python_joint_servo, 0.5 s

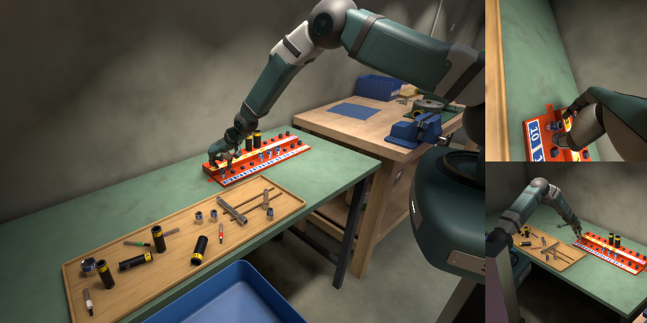R joints 11 60 84 -4 -25, 724 -128 64, 4 -27 -96, 99 16 0, 17, tips 15 24 124, 15 70 125, 7 44 73. Torso joints 758. Base. Camera 239 556 554, 44 -75 -49, -87 -49 -3
arm.servo_j([0.190, 1.055, 1.462, -0.071, -0.442])
arm.gripper.move(0.017)
arm.move_thumb(0.015, 0.024, 0.124)
arm.move_index(0.015, 0.070, 0.125)
arm.move_middle(0.007, 0.044, 0.073)
torso.move(0.758)
base.move(0.000, 0.000, 0.000)

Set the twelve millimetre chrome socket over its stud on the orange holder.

arm.servo_j([0.165, 0.854, 1.752, -0.160, -0.447])
arm.move_index(0.015, 0.069, 0.125)
arm.move_middle(0.006, 0.044, 0.074)
